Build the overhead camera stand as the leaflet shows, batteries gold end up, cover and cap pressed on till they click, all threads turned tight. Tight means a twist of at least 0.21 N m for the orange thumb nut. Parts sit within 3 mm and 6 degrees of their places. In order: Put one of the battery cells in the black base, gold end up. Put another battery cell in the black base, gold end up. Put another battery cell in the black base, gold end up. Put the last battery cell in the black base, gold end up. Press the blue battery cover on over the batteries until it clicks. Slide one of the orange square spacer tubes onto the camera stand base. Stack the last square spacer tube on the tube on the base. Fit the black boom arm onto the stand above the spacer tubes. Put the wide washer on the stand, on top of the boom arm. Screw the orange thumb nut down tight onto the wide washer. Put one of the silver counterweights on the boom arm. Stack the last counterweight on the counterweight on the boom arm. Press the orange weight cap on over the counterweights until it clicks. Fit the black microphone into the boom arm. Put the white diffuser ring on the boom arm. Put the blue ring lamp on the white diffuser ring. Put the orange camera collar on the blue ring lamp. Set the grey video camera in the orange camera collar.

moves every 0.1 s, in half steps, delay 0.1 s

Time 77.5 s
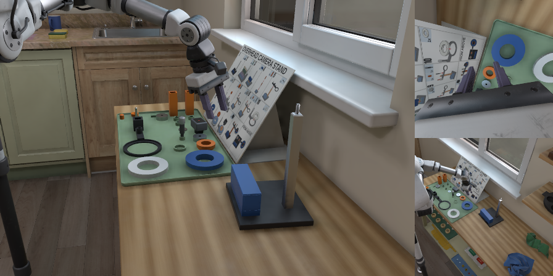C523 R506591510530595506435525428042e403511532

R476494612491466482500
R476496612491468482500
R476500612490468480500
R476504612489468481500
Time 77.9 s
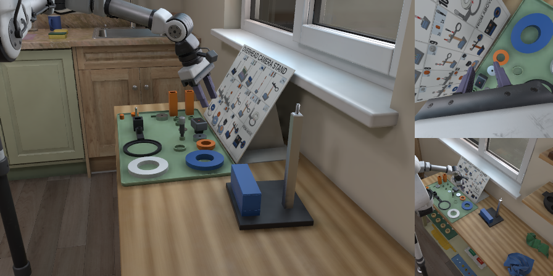C523 R501589532540591508457527414042e388516533

R476506612489468481500
R476506612487468482500
R478506611486470480500
R478508611486470480500
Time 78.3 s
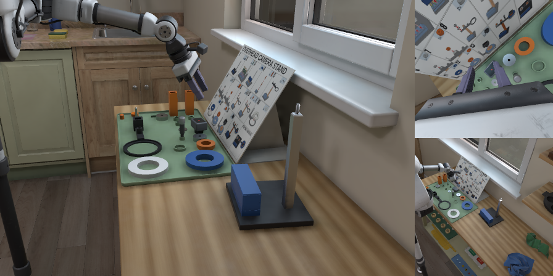C523 R496591555549586511481523405042e378524533

R476510612486470480500
R477510614484470481500
R476508612484472481500
R478508611483472480500
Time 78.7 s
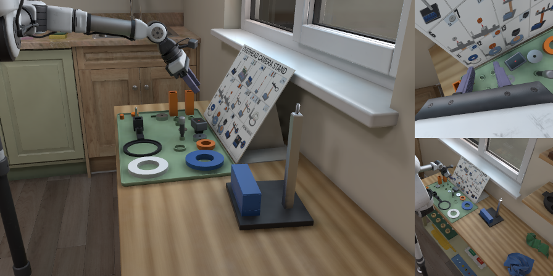C523 R492592575557581512501515401042e375532533

R478508608483474480500
R483514589485478483500
R488526558491486489500
R493528527497492495500
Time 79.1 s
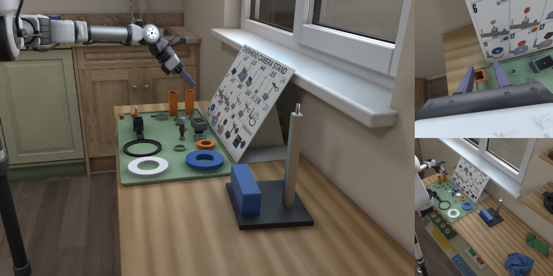C523 R487595597566574514520500402042e378543533

R499516510
hold
hold
hold
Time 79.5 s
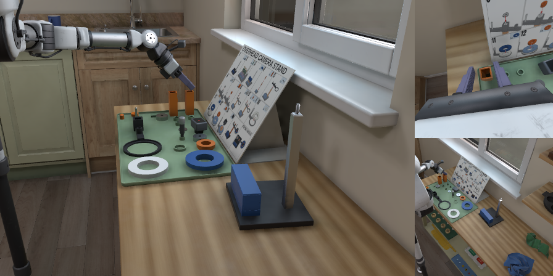C523 R487598600566573515523500403042e379544532

R499514498
R497528499
R497542499500502500500
R499544498
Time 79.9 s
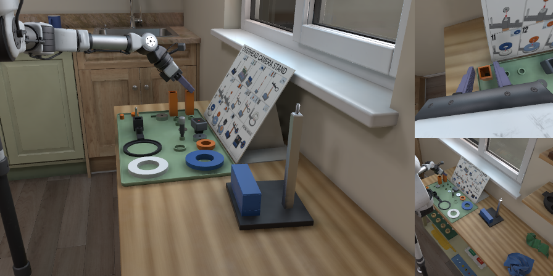C523 R486603600566573515522500402042e379547532

R499540498
R500530500
hold
R500506500
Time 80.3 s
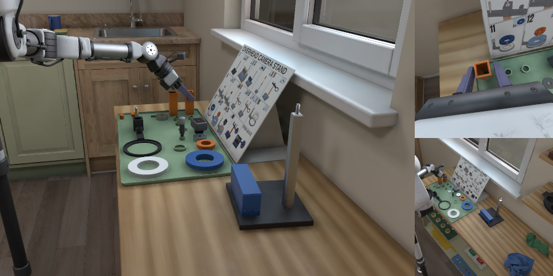C523 R486609600567573515522500402042e380550532

hold
R500500500500500500460
R500500500500500500460
R500500500500500500460
R500500500500500500462
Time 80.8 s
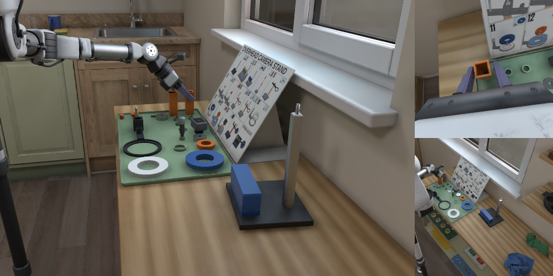C523 R486609600567573515522500402038e380551531

hold
hold
R500490500
R500470500
R499442498e489474504
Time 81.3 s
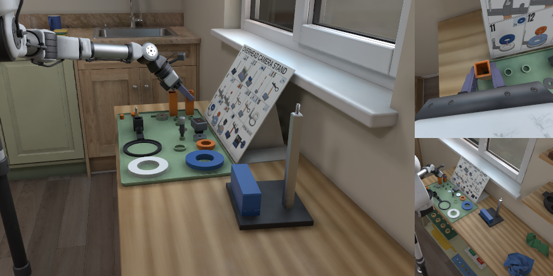C523 R486609599567573515522500402028e380550532

R501418495501500502500e487462505
R505402485501504502500e485444506
R509394476502508503500e487436505
R512398462501510506500e494436506
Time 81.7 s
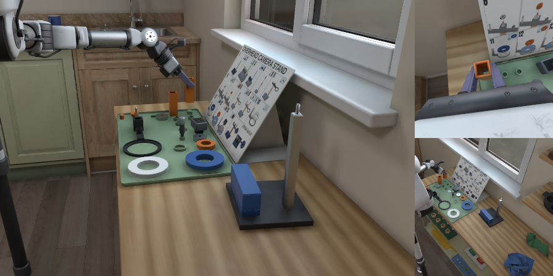C523 R487591598566574514520501402028e377539533

R519402449502514508500
R524414435503518510500
R528424423502522511500
R532436413502524511500
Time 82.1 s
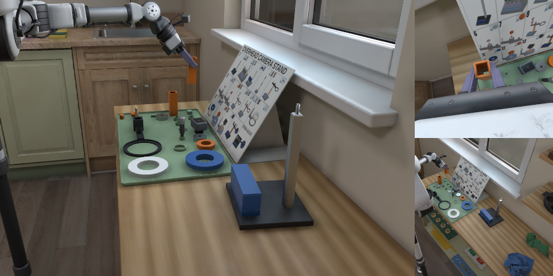C523 R491572587563577509510504401028e377527533

R535446407503528512500
R535458402503530512500
R536462397501530513500
R535466395500530512500
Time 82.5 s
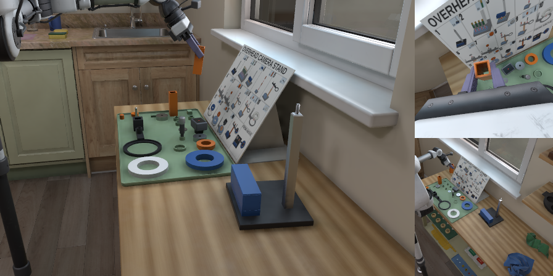C523 R498562568557582499490505401028e382518533

R536466397499532510500
R536466397498532508500
R538466396500532507500
R538466396500532507500e547486497
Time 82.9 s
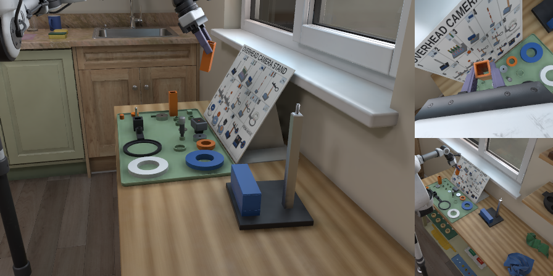C523 R504556549550586488472504404028e387514533

R536466397497532507500
R536468397497532507500
R535470395498532504500
R537470394498532504500
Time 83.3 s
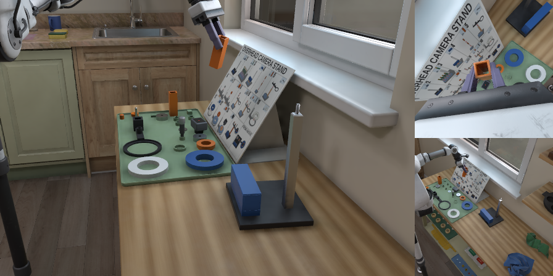C523 R513548525541588476448501414028e400510532

R537472394495532503500
R537476394494532501500
R537478394493532500500
R538478391493532500500
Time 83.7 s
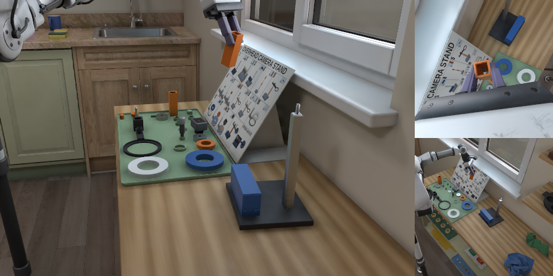C523 R520543504533587465430498428028e413509529

R538480391493532500500
R538484391492530498500e572512476
R536486392491530496500
R536488392491530496500
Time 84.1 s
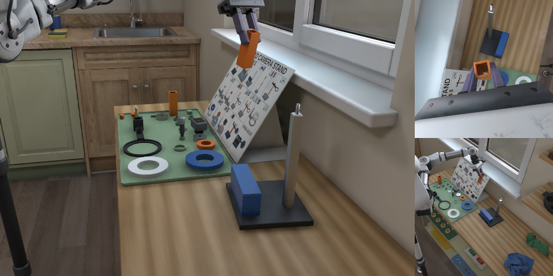C523 R528539482525585454416495445028e428510524

R538486391491530496500
R538488391490530494500
R538490391489530493500
R538492391488530491500
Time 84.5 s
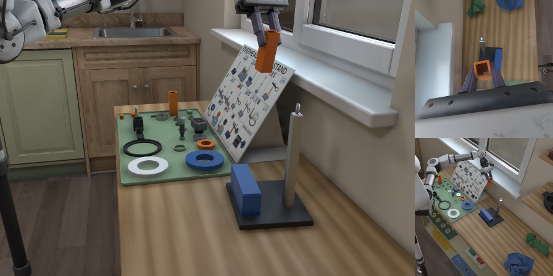C523 R536537460517581444406495465028e443512516

R538490391486528492500
R535498398486526492500
R531514412489522493500
R521532438491516493500
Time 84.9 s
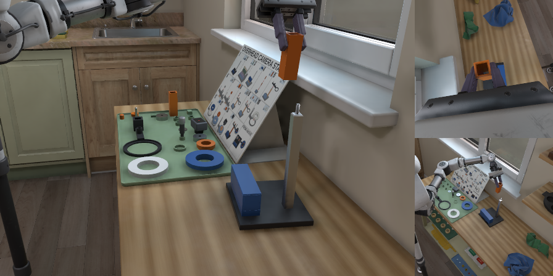C523 R543536439509575434401497484028e457516506

R510544471
R500538493
R498520501
hold
